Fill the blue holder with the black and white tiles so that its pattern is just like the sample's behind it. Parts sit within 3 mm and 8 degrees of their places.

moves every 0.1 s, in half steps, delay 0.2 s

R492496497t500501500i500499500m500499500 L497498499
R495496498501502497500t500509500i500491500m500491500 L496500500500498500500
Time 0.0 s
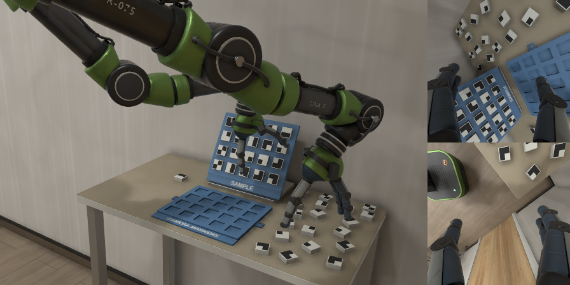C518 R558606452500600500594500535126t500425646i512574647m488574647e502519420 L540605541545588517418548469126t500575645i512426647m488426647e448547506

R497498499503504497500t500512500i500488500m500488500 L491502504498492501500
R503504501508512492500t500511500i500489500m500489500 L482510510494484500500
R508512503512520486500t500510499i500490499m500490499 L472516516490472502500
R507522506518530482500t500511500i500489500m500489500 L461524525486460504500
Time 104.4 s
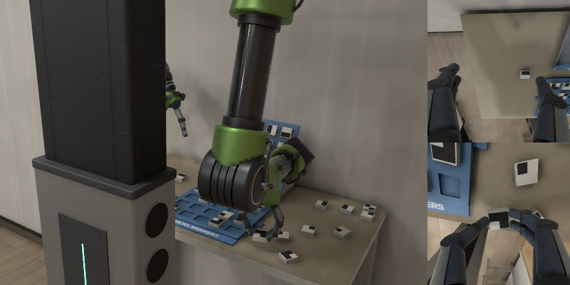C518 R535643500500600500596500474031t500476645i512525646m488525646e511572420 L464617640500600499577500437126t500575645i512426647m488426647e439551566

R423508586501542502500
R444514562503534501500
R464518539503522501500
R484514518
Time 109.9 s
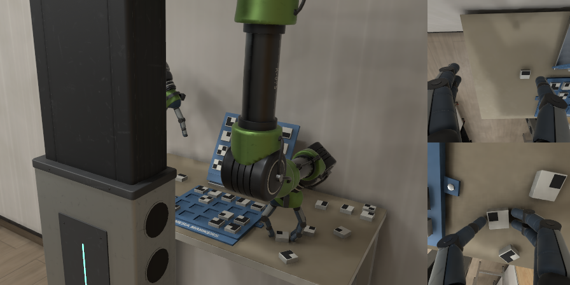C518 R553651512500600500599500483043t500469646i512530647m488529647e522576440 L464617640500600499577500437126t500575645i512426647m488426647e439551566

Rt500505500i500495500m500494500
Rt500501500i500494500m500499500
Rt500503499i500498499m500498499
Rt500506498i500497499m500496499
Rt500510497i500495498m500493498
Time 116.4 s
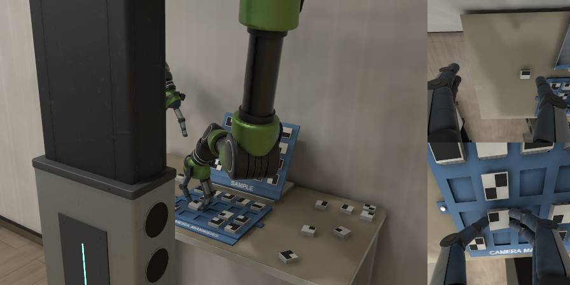C518 R492649552500600500584500446032t500476645i512525646m488525646e522575459 L464617640500600499577500437126t500575645i512426647m488426647e439551566

R499500498t500502500i500498500m500498500
R498500501t500499500i500501500m500501500
Rt500498500i500502500m500502500
Rt500498500i500503500m500503500
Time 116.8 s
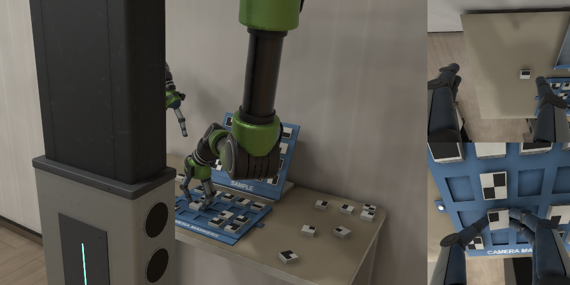C518 R492649552500600500585500447032t500475645i512525646m488525647e522575459 L464617640500600499577500437126t500575645i512426647m488426647e439551566

hold
hold
hold
Ri500501500m500502500
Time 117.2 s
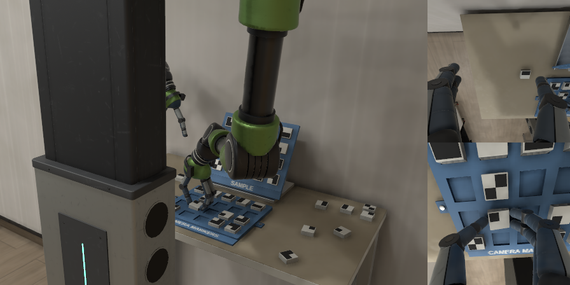C518 R492649552500600500585500447037t500473645i512527646m488527647e522575459 L464617640500600499577500437126t500575645i512426647m488426647e439551566

hold
Ri500501500
hold
Ri500501500
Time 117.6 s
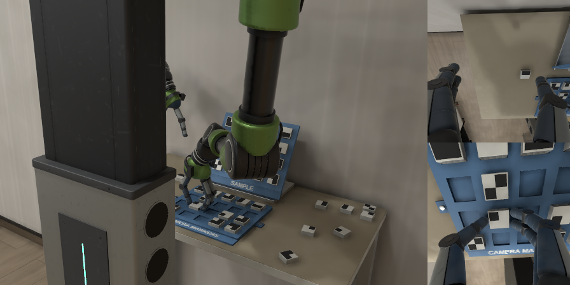C518 R492649552500600500585500447038t500473645i512528646m488529646e522575459 L464617640500600499577500437126t500575645i512426647m488426647e439551566

hold
Ri500501500
hold
R501494497m500499500
R501486497i500499500
R499472498
R499458498t500499500
R510452494
R532454489
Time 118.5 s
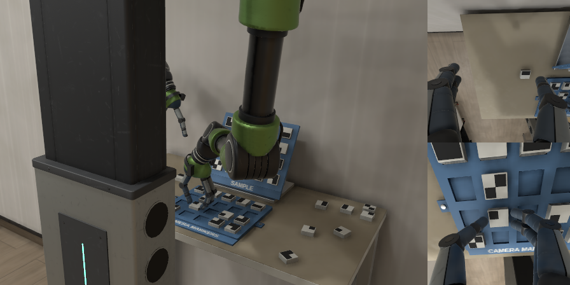C518 R492648552500600500585500447038t500473645i512528646m488528646e522575459 L464617640500600499577500437126t500575645i512426647m488426647e439551566

R566464477500502500500t500497500i500502500m500502500
R603478466500506500500
R629488457500508500500
R647496452500510500500
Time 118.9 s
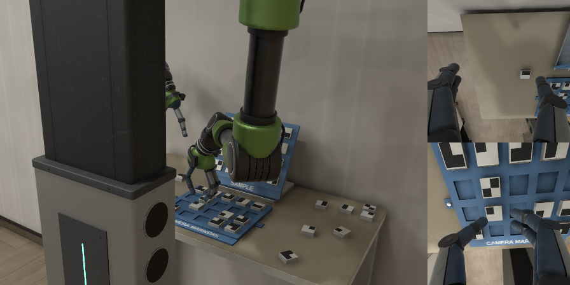C518 R496640551500600500585500447039t500472645i512528646m488528646e523575456 L464617640500600499577500437126t500575645i512426647m488426647e439551566

R653498451499512498500
R655500451499514498500
R655500451499516498500
R657500450499518498500
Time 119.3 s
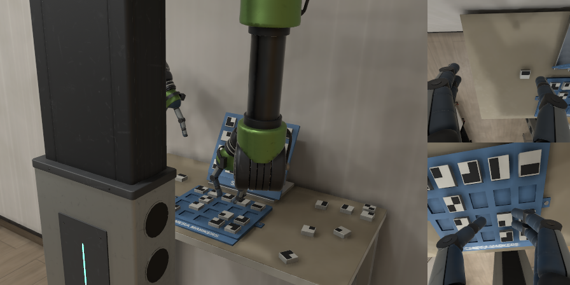C518 R519639543499600500582501442043t500470645i512530646m488530646e525576447 L464617640500600499577500437126t500575645i512426647m488426647e439551566

R657500450499518498500
R657500450499518498500
R657500450499518498500
R657498450499518498500
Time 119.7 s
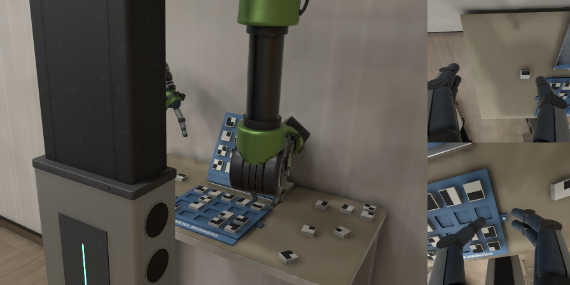C518 R545639535499600500576501434043t500469645i512530646m488530646e525576445 L464617640500600499577500437126t500575645i512426647m488426647e439551566

R657500450498518496500
R657502450498516496500
R645508453499514498500
R628516460499510498500
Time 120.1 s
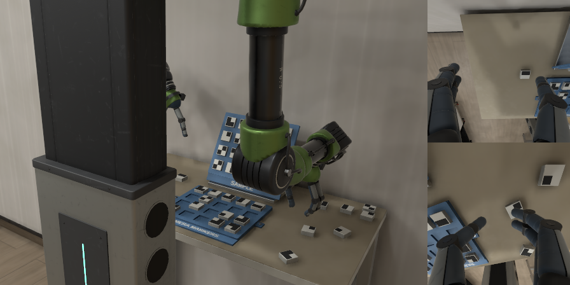C518 R572639527499600501568501427043t500469645i512530646m488530646e528576448 L464617640500600499577500437126t500575645i512426647m488426647e439551566

R597524468499508498500
R563528480
R532524489
hold
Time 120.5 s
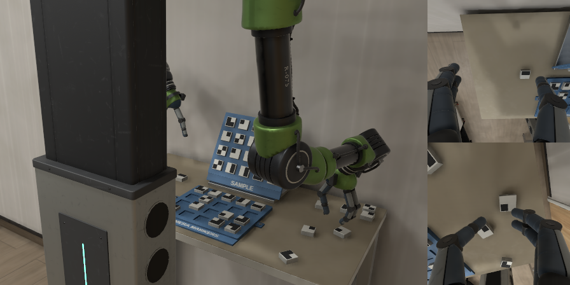C518 R594641520499600501563501422043t500469645i512530646m488530646e537575454 L464617640500600499577500437126t500575645i512426647m488426647e439551566

hold
hold
hold
R499516498
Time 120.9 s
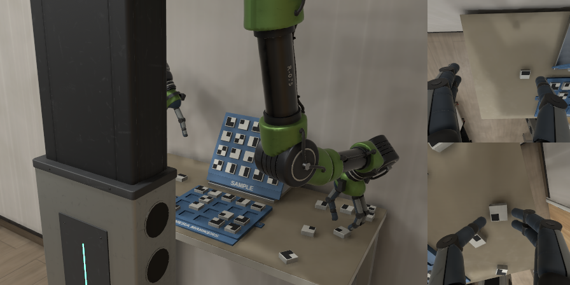C518 R598644519500600500562500422043t500469645i512530646m488530646e540574455 L464617640500600499577500437126t500575645i512426647m488426647e439552566

R499534498
R499542498
R499536498t500504500i500496500m500496500
R499522498t500507500i500493500m500493500
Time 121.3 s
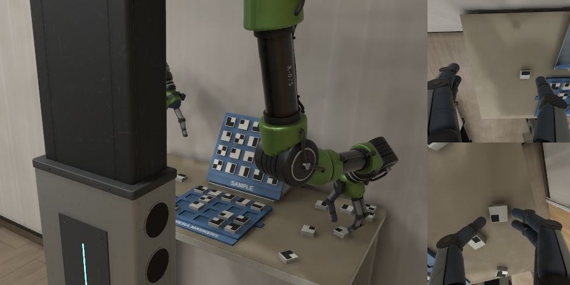C518 R598647519500600500562500422043t500469645i512530646m488530646e540574456 L464617640500600499577500437126t500575645i512426647m488426647e439551566

Rt500503500i500498500m500497500
Rt500502500i500498500m500498500
hold
Rt500505499i500496499m500496499
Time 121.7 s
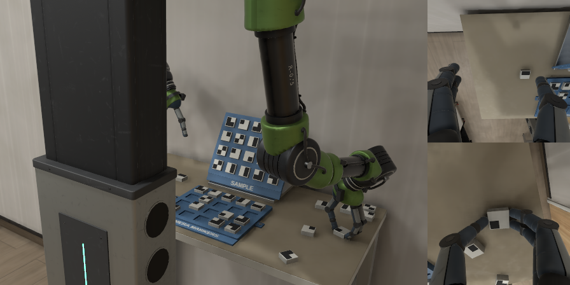C518 R598652519500600500562500422035t500474645i512526646m488526646e541574456 L464617640500600499577500437126t500575645i512426647m488426647e439551566

Rt500508498i500494499m500494499
Rt500509498i500493499m500493499
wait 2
Ri500493498m500493498
hold
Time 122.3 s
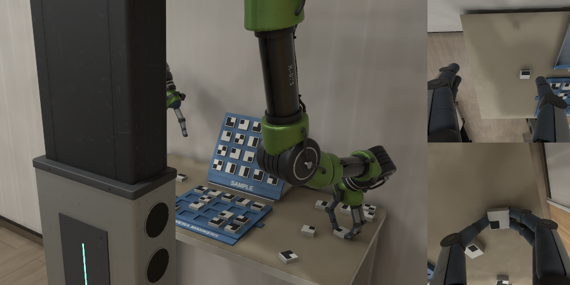C518 R598652519500600500562500422032t500476645i512525647m488525647e541574456 L464617640500600499577500437126t500575645i512426647m488426647e439551566

R499498498
R499486498
R497470499
R486452502
R467444509500496500500
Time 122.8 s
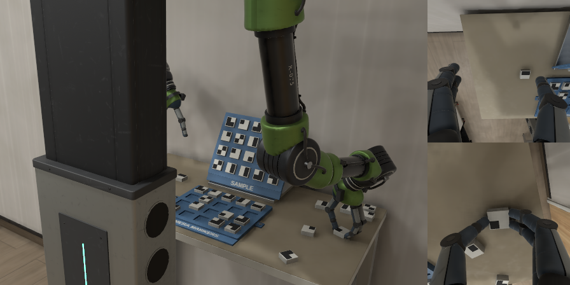C518 R598651519500600500562500422031t500475645i512524646m488524646e541574456 L464617640500600499577500437126t500575645i512426647m488426647e439551566

R430450520500492500500
R395464535500486500500
R364482543498482501500
R351492549500480500500
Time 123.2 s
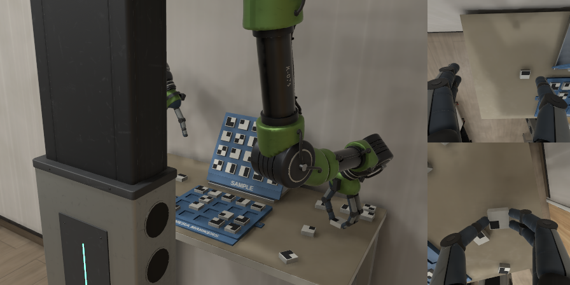C518 R593643521501600500564500423031t500475645i512524646m488524646e537575454 L464617640500600499577500437126t500575645i512426647m488426647e439551566

R345496549501478502500
R345500549501476502500
R345500549501476502500
R350504550501476502500
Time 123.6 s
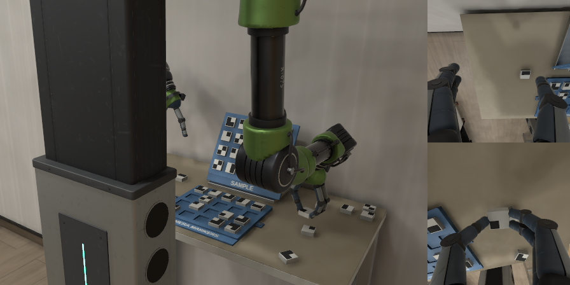C518 R570641529501600499572499430031t500475645i512524646m488524646e528576449 L464617640500600499577500437126t500575645i512426647m488426647e439551566

R364508543501478502500
R385516537501482502500
R419520525503488501500
R450522514503492503500
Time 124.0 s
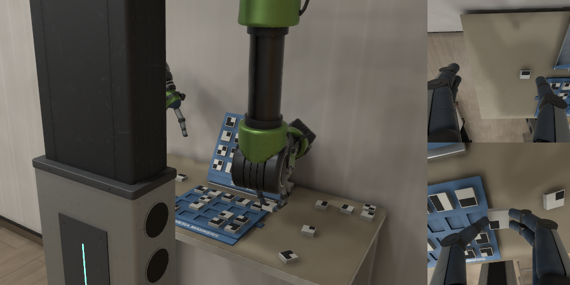C518 R547641536501600499580499440031t500475645i512524646m488524646e526576447 L464617640500600499577500437126t500575645i512426647m488426647e439551566

R478516505
hold
R499502498
hold
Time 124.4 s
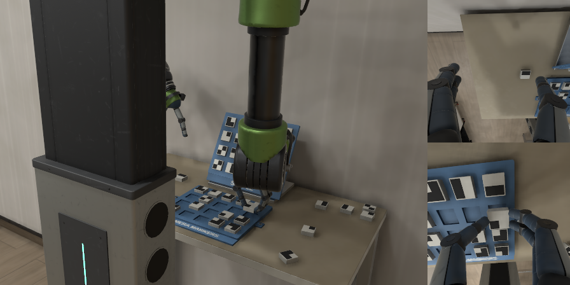C518 R533645541501600500584499446031t500475645i512524646m488524646e526576449 L464617640500600499577500437126t500575645i512426647m488426647e439551566

hold
R502508499
R502516499
R502522499
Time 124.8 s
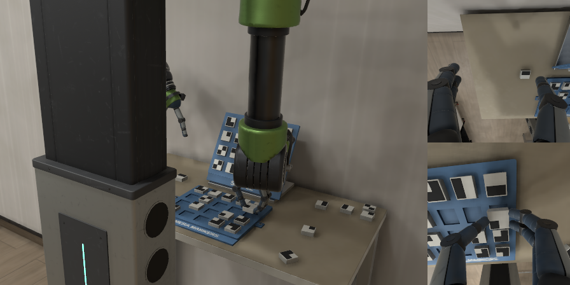C518 R533645541500600500584500446031t500475645i512524646m488524646e526576449 L464617640500600499577500437126t500575645i512426647m488426647e439551566

R502520499500500500500
R501516497
R501510497t500506498i500495499m500495499
Rt500502500i500498500m500498500
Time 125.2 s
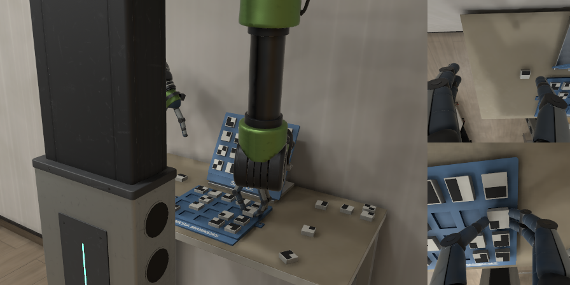C518 R533649541500600500584500446031t500475645i512524646m488524646e526576450 L464617640500600499577500437126t500575645i512426647m488426647e439551566

Rt500499500i500501500m500501500
Rt500498500i500502500m500502500
Rt500498500i500503500m500503500
Rt500498500
hold
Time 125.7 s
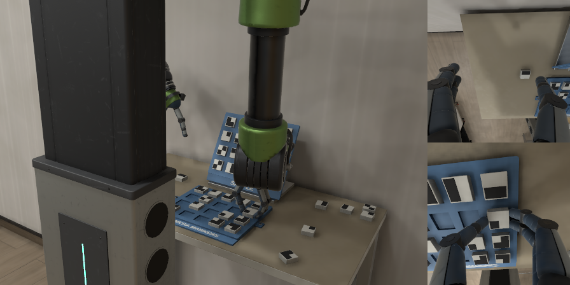C518 R533649541500600500584500446034t500474645i512525646m488525646e526576450 L464617640500600499577500437126t500575645i512426647m488426647e439551566

Rm500502500
Ri500502500m500502500
Rt500499500m500502500
hold
hold
